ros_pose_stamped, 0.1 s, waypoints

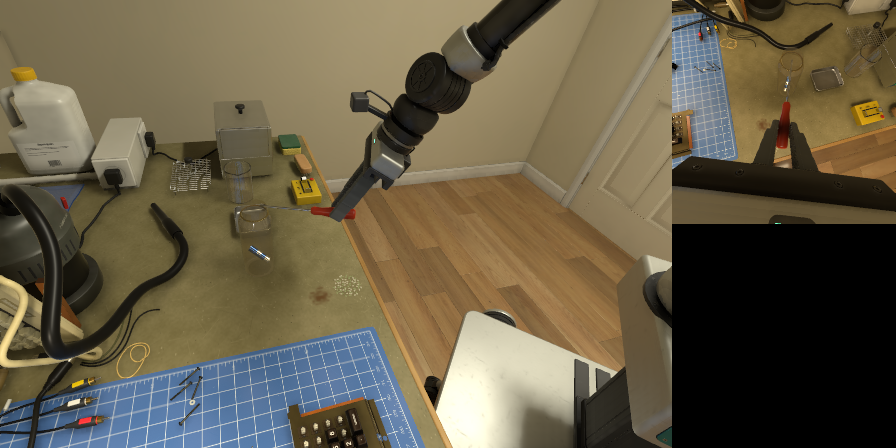R 567 10 186, 42 18 -89, 39 -92 0, 21. Camera 338 492 582, 34 -70 -63, -87 -48 7
pose: {position: {x: 0.5667, y: 0.0105, z: 0.1861}, orientation: {x: -0.952, y: -0.193, z: -0.232, w: 0.045}}
gripper: {position: 0.0206}

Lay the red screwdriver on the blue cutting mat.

pose: {position: {x: 0.5659, y: 0.0107, z: 0.1870}, orientation: {x: -0.951, y: -0.199, z: -0.233, w: 0.050}}
gripper: {position: 0.0000}
